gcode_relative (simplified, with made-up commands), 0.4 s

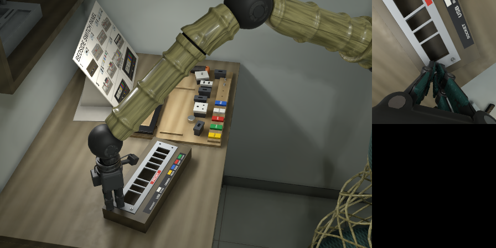R 929 -214 845, 1 0 -100, 3 100 0, 8. Base. Camera 1052 649 1868, -28 -70 -65, -93 36 0

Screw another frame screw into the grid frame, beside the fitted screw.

G91 G1 X-2.6 Y-5.6 Z0.0 A0.2 B0.5 C-45.7 S0.0
